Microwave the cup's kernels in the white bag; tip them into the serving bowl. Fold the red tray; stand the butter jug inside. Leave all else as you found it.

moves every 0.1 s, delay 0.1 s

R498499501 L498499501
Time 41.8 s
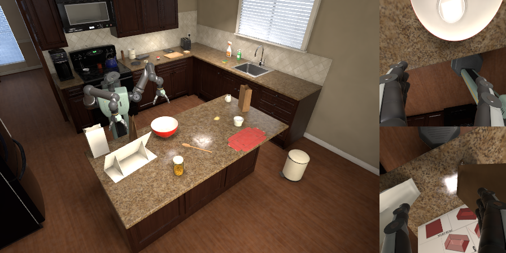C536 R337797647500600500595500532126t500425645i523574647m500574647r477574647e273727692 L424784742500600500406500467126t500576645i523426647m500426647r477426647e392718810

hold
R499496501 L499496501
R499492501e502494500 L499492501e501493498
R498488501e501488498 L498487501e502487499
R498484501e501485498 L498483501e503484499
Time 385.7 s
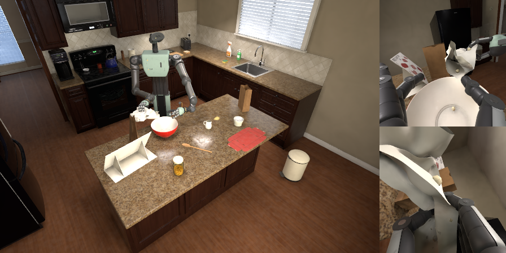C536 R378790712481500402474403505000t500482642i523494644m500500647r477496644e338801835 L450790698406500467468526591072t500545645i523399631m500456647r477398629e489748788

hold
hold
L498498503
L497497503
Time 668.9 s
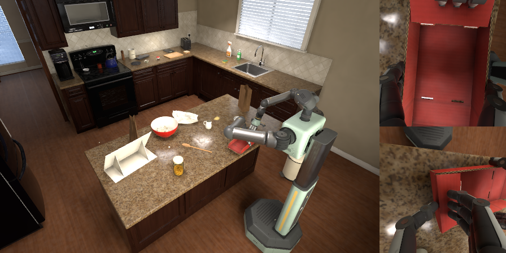C536 R651832674476595480433469433017t500482645i523517646m500517647r477516647e738738697 L622839650520594527571505430126t500585638i523424645m500421644r477420642e573751569

hold
L501500500
hold
Ri500499500 L501499499
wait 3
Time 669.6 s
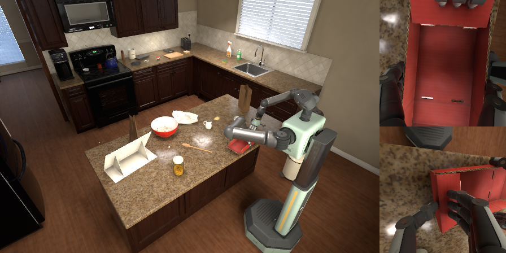C536 R651832674476595480433469433017t500482645i523517647m500517647r477516647e738738697 L622839650520594527571505430126t500585639i523424645m500421644r477420642e573751569

hold
Lt500498501i500503501m500501500r500501500
Lt500499500i500501500m500501500r500501500
Lt500501500i500499500m500499500r500499500
Rt500500501 Lt500501500i500499500m500499500r500499500
hold
Ri500499499 Li500501500
Lm500501500r500501500
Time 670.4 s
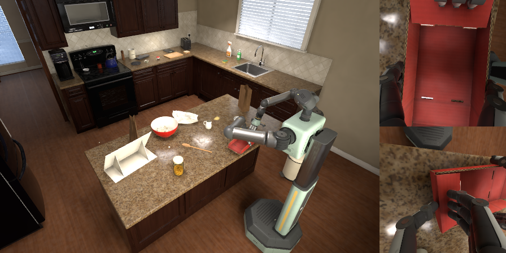C536 R651832674476595480433469433017t500482645i523517647m500517647r477516647e738738697 L622839650520594527571505430126t500588637i523422644m500420643r477418641e573751569

L500501500t500499500i500500499m500500499r500500499
Rt500500499 L500505500i500499499m500499499r500499499
Ri500498500 L501506499t500499500r500499499
L501505498
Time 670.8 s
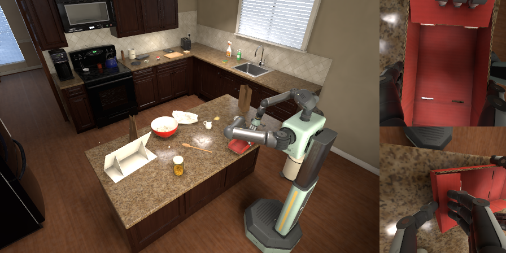C536 R651832674476595480433469433017t500482646i523517646m500517647r477516647e738738697 L622840650520594527571505430126t500589636i523421643m500419642r477417640e573751569

Rt500501499 Lt500497501
Lt500499500i500498499m500501500r500498499
Lt500496502i500500501m500503501r500500501
Li500501501r500501501
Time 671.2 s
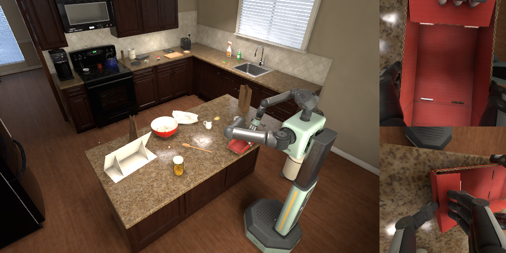C536 R651832674476595480433469433017t500482645i523517646m500517647r477516647e738738697 L622840650521594527571505430126t500590634i523419642m500417641r477415639e573751569

R501503499501500498500 Li500502501m500503502r500503502
R501505498502500497500 L500503499500501500500t500496503
R501506498502500496500 Li500501500
R502506497502500496500i500498500
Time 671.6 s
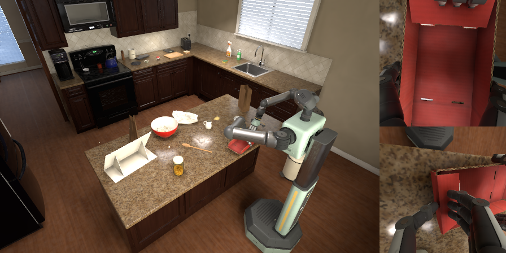C536 R652833674478596481432471433017t500482644i523517646m500517647r477516647e737738697 L622840650521594527571504430126t500591634i523419642m500417641r477414639e574752569

R502506497502500497500
R502506497502500497500r500500499 L500502498500500501500t500495504i500499500m500502501
R503506497502500497500
R503507497502500497500t500500501 Li500501501
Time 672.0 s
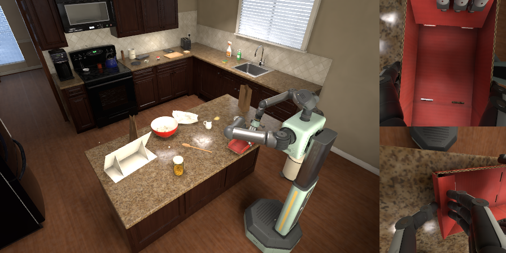C536 R652835673483597483431476432017t500482645i523516646m500517647r477516647e733738696 L622840650521594527571504430126t500591634i523419642m500417642r477414639e574751570

R503507496503500498500
R502506496503500498500i500499500
R502505496502500497500r500500501
R503505497502500497500 Li500501500
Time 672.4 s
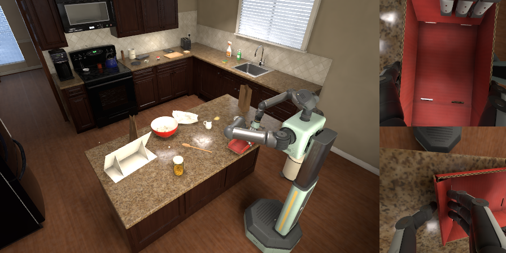C536 R653838672486598487430481431018t500481646i523516647m500517647r477517646e730739696 L622840650521594526571504430126t500591635i523418642m500417641r477414639e574751570

R503506497503500498500t500502499i500499500
R503506496503500498500t500502499
R503505496503500497500t500502499i500499500m500499500
R503505496503499496500t500502499
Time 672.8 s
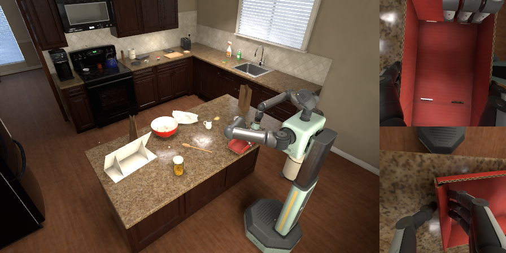C536 R653840671489599490429485431018t500481645i523516647m500517647r477517647e727739695 L622840650521594526571504430126t500591635i523419642m500417641r477414639e574751570

R502505496503499496500r500499500
R502505497504500497500
R503506497504500497500
R503506496503500496500t500503499r500498499
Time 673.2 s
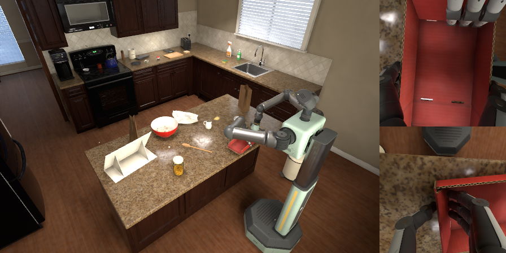C536 R654842670494600495429492430018t500481645i523517647m500517647r477517647e722739694 L622840650521594526571504430126t500591635i523419642m500417642r477414639e574751570

R503507497503500496500i500498499m500498500
R503507497504500497500
hold
hold
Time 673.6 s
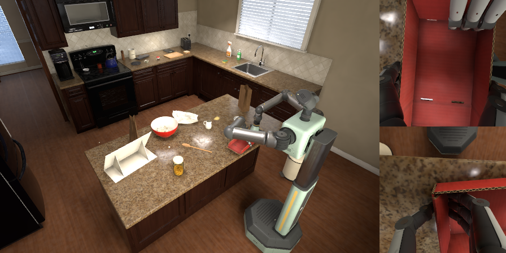C536 R655844669499600500428499430019t500481645i523517647m500517647r477517647e717739692 L622840650521594526571504430126t500591635i523419642m500417642r477414639e574751570

R502503499500500499500t500504499
Rm500497499r500497499 Lm500501500
Rt500505499r500497500 L500503499
Rt500507498i500497499m500496498r500497499
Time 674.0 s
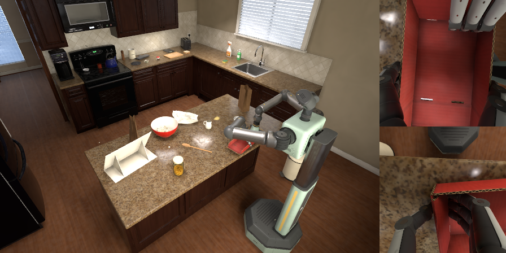C536 R655844669500600501428500430019t500481645i523517646m500517647r477517646e716739692 L622840650521594526571504430126t500591635i523419642m500417641r477414639e574751570

R503503500t500516494i500492498m500491497r500492498 Lm500501501
R504503501t500525488i500487495m500486495r500487495
R504503501t500527486i500485494m500485494r500486494
R503502500m500485494r500485494 Lm500502501
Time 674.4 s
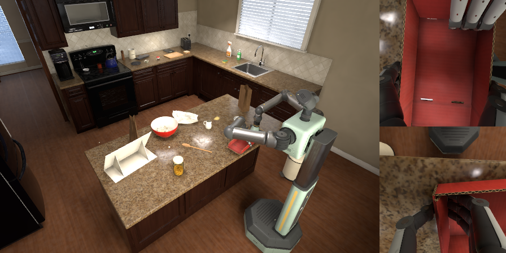C536 R655845670500600501428500430012t500485643i523515646m500515646r477515646e716740692 L622840650521594526571504430126t500591635i523419642m500417641r477414639e574751570

R502500499t500522489i500486494m500485494
Rt500521490
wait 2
L501499499500500500500i500499500
hold
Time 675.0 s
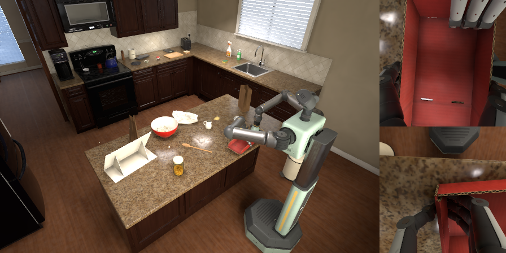C536 R656845670500600501428500430010t500487643i523514646m500514646r477514646e717740692 L622840650521594526571504429126t500591635i523419642m500417641r477414639e574751570

Lt500495503i500502501r500504502
hold
L501499499500500500500
hold
Lm500503502
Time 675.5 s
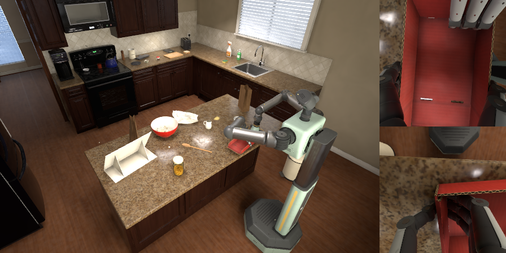C536 R656845670500600500428500430010t500487643i523514646m500514646r477514646e717740692 L623840650522594525571503429126t500589636i523419642m500417641r477415639e574751570

hold
Lt500497502m500502501r500502501
Lt500499500i500501500m500501500r500501500
Lt500501500i500499500m500500499r500499500
Lt500501499i500499499m500499499r500499499
Lt500501499i500498499m500498499r500499499
Lt500501499m500498499r500499499
Rt500520490i500485494r500486494 Lt500504497i500496497m500496497r500496497
Lt500508493i500490493m500490493r500492495
Lt500508493i500487491m500488492r500491495
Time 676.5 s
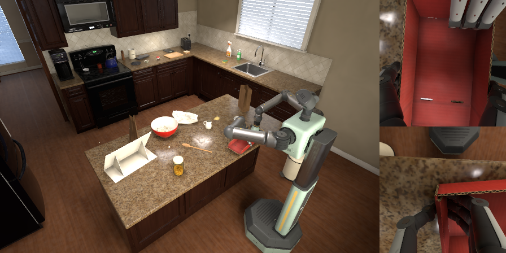C536 R656845670500600500428500430010t500487643i523514646m500514646r477514646e717740692 L623840650521594525571503429126t500591634i523417641m500416640r477413638e574751570

Lt500506495i500489493
Lt500502499
Lt500500501r500499499
L500500499t500499501
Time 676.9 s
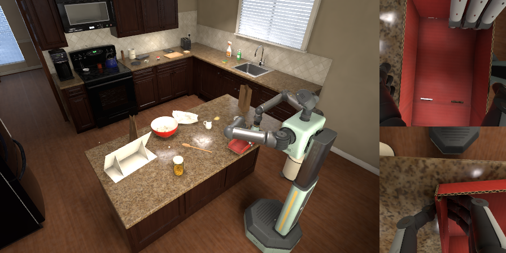C536 R656845670500600500428500430009t500487643i523514646m500514646r477514646e717740692 L623840650521594526571503429126t500599628i523404632m500404633r477404633e574751570

L499502496500501499500
L497500495500501497500
Rt500519491 L498487497501500497500
L500474501502500497500
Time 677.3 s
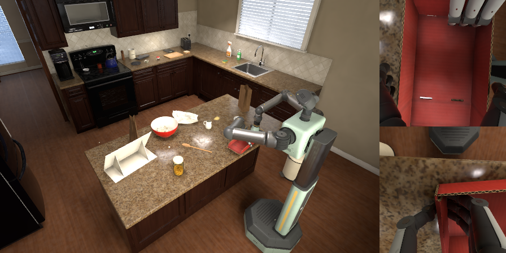C536 R656845670500600500428500430009t500487643i523514646m500514646r477514646e717740692 L622840649524594525570501429126t500598629i523403632m500404632r477404633e573752568

L501468503503501497500
L502471503503500497500
L502483502502500498500
L501494500
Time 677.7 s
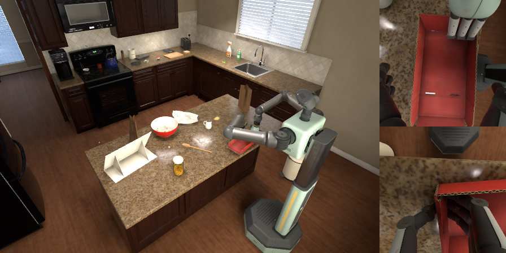C536 R656845670500600500428500430009t500487643i523514646m500514646r477514646e717740692 L622828650528591529570501429126t500598629i523403632m500404632r477404633e571748564

hold
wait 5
Lt500499501i500501501m500500501r500500501
Lt500484512i500513510m500513509r500512509
Lt500451525i500542522m500542522r500542522
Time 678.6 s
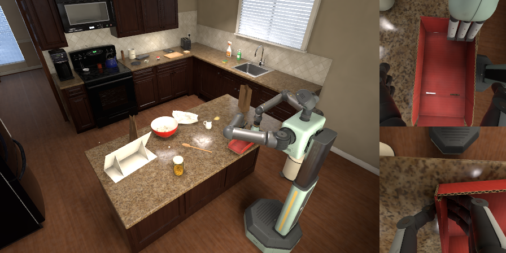C536 R656845670500600500428500430009t500487643i523514646m500514646r477514646e717740692 L622827650528591529570501429126t500597630i523404633m500404633r477404633e571747564

Lt500419523i500566523m500566523r500566523
Lt500396504i500571514m500571514r500572514
L501499500t500402482i500549504m500549504r500549504
Lt500429474
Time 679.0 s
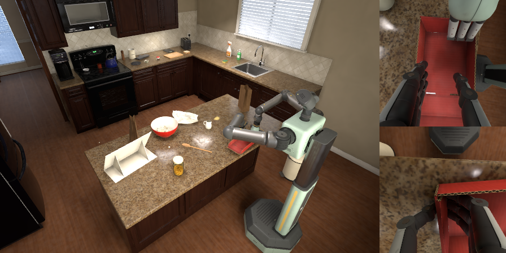C536 R656845670500600500428500430009t500487643i523514646m500514646r477514646e717740692 L622827650529591529570501429027t500515655i523470658m500471658r477471658e571747564

Lt500466483
Rt500518492r500485494 Lt500487492i500507496m500516495r500506496
Lt500499497i500508483m500523482r500508483
Lt500513500i500504464m500524464r500504464
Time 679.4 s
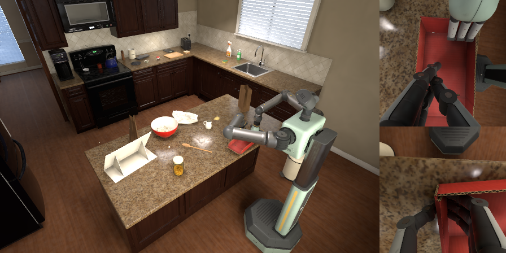C536 R656845670500600500428500430009t500487643i523514646m500514646r477514646e717740692 L622827650529591529570501429000t500482645i523490654m500472657r477490654e571747564

Lt500520501i500497458m500515455r500497458
Lt500517501i500493473m500517462r500494473
Li500493490m500510473r500494486
Lt500506500i500495497r500496495
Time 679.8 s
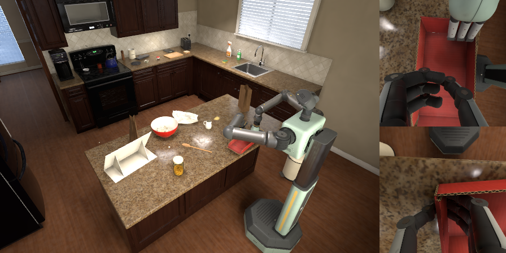C536 R656845670500600501428501430009t500487643i523514646m500514646r477513646e717740692 L622827650528591529570501429000t500496644i523493613m500488618r477493613e571747564

Li500498497
L502500501501502500500i500499497
L504499506506512502500t500501501m500500499r500499500e501497502
L507498511512521505500m500501499
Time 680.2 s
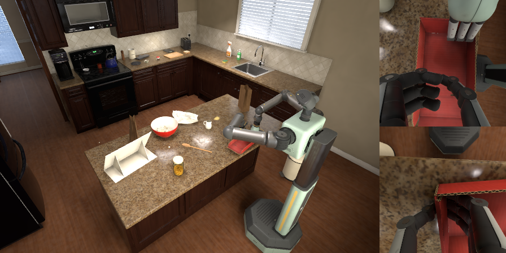C536 R656845670500600501428501430009t500487643i523514646m500514646r477513646e717740692 L622827651529591530567503426000t500501644i523489609m500487609r477489608e571747564

L507498513515524506500
Ri500485493m500487495r500485493 L507498513515525506500t500499500
L507498513515526505500m500501500
L507498513514525505500t500499500
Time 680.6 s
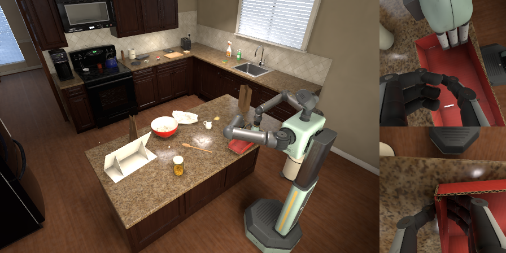C536 R656845670500600501428501430009t500487643i523513645m500513646r477513646e717740692 L625826657535586537535525410000t500501645i523489608m500488608r477489608e571747564

L507498514514525506500e503500506
L507498514515525506500e502498509
L507498514515525505500
L507498513515526505500
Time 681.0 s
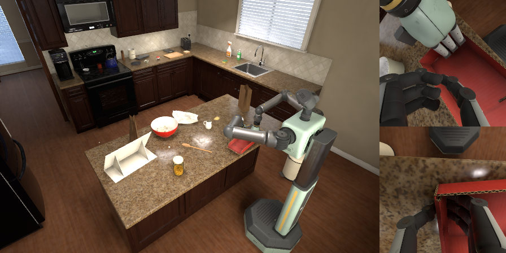C536 R656845670500600501428500430009t500487643i523513645m500513646r477513645e717740692 L628826664543581540497546411000t500500645i523489608m500489608r477489608e572747566

L506496514515525505500
L507498514515525505500
L507499514514525506500
L508499516514525506500e510494523
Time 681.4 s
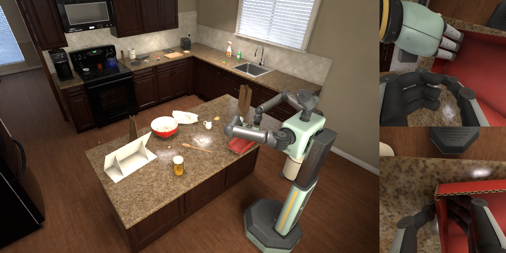C536 R656845670500600501428501430009t500487643i523513645m500513646r477513645e717740692 L631825670553575539462562432000t500500645i523489608m500489608r477489608e574748571

L511500519515525505500
L516503522513523505500
L524510526508514503500
L527513526
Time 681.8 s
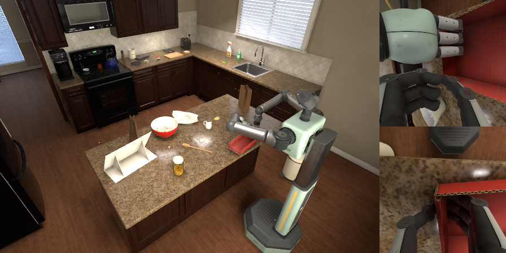C536 R656845670500600501428501430009t500487643i523513645m500513646r477513645e717740692 L637826679560572534438569463000t500500645i523489608m500489608r477489608e579746581

L517508515501500501500
L506501504
hold
hold
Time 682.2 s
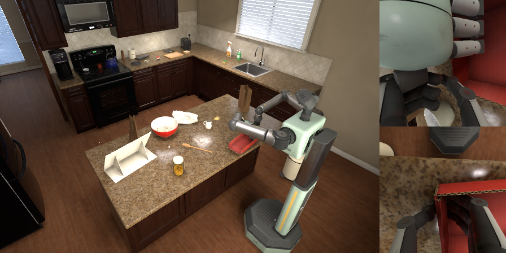C536 R656845670500600500428500430009t500487643i523513645m500513646r477513645e717740692 L643829685560572534437569465000t500500645i523489608m500489608r477489608e585749590

hold
L501500499
Rt500513496i500488495m500490497r500488495 L501502500
Rt500509497i500490495m500492497r500490495 L500504500500501500500
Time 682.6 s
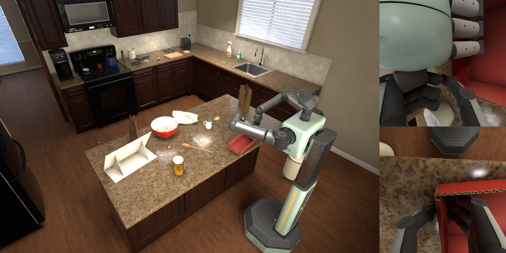C536 R656845670500600500428500430009t500487643i523513645m500513646r477513645e717740692 L643830685560572534437569465000t500500645i523489608m500489608r477489608e585749589

Rt500507498i500492496m500494498r500492496 L500503499
Rt500506498i500493497m500495498r500493497
Rt500505498i500494497r500494497
Rt500505499i500495498m500496499r500494498
Rt500505499m500497499r500495498
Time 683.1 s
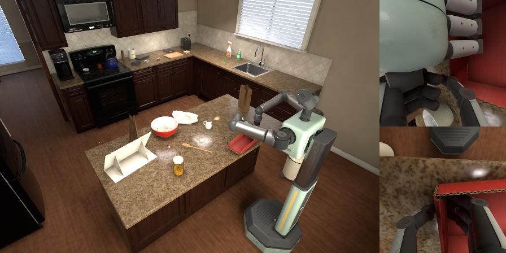C536 R656845670500600501428500430011t500485644i523513645m500513646r477513645e717740692 L643831685561572534437569465000t500500645i523489608m500489608r477489608e585750590

Rt500505499
Ri500496498r500496498 L500499499
Rt500505498m500498499
hold
Rt500504499i500496499
hold
Rr500496499
L501501499
L501505499500499499500
L501507499
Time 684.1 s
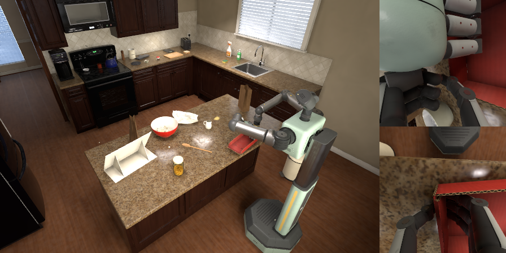C536 R656845670500600500428500430012t500484644i523513645m500513646r477513645e717740692 L642831685561572534437570465000t500499644i523489608m500489608r477489608e585750590

L501509498
L501511498
Rt500506498m500497500r500496499 L502512498t500506504
L502511498t500507504
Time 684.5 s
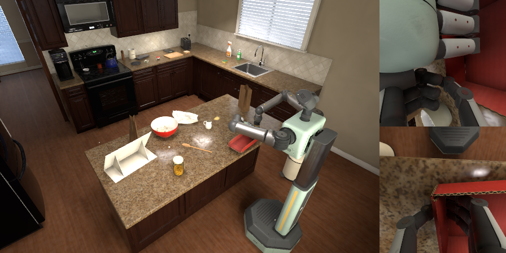C536 R656845670500600501428500430012t500483645i523513645m500513646r477513645e717740692 L642833685561571535438570465000t500491640i523489608m500489608r477489608e585752590

L502509498t500513507
hold
Lt500516508
Lt500518509
L503509498t500520510
L502511498t500521510
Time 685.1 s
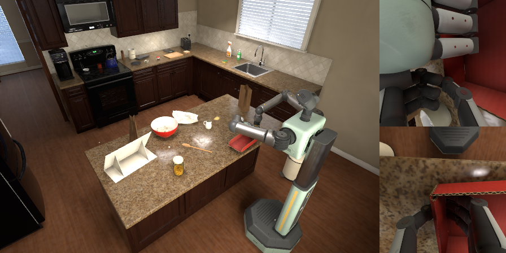C536 R656844670500600500428500430012t500483645i523512645m500513646r477512645e717740693 L642834685561571535438570465000t500490639i523489608m500489608r477489608e586753590

L502513498t500523511
Lt500525511
Lt500526512
Lt500528512
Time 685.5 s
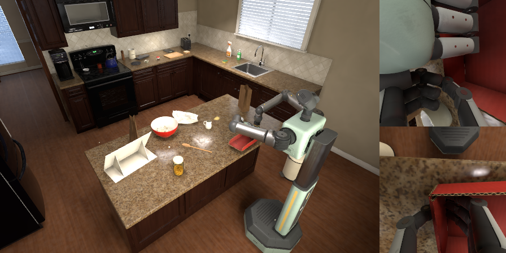C536 R656844670500600501428500430011t500483645i523511645m500512646r477511645e717740693 L642834685561571535438571466000t500490639i523489608m500489608r477489608e586753590

Rt500509497i500498500 Lt500530512
L501513497t500532512
L501515497t500533513
L501518497t500534512
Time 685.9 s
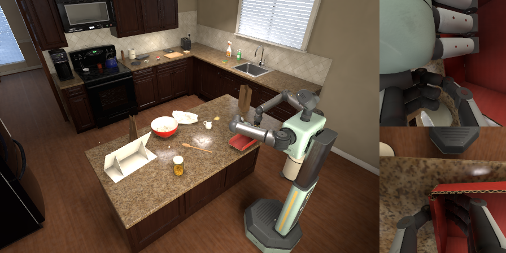C536 R656844670500600501428500430010t500484645i523511645m500511645r477510645e717740693 L643833686561571535438571466000t500491640i523489608m500489608r477489608e586753590

Lt500532512
Ri500500501m500501501r500501501 Lt500533512
Lt500535513
Lt500536513
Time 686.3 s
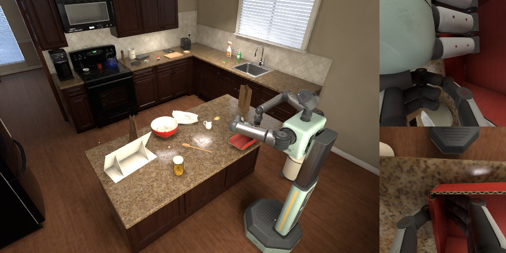C536 R656844670500600501428500430009t500484645i523510645m500510645r477510645e717740693 L643834686562571535438571466000t500491640i523489608m500489608r477489608e586753590

L500518496t500537513
L500521496t500538513
L499523495t500539513
Lt500542513
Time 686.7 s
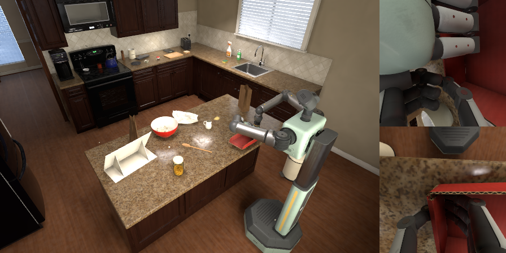C536 R656844670500600501428500430009t500484645i523510645m500510645r477511645e717740693 L643834686562570536438571466000t500491641i523489608m500489608r477489608e586753590

Lt500544513
Ri500500499m500502502r500499500
hold
L499521495
L498519493e502504502
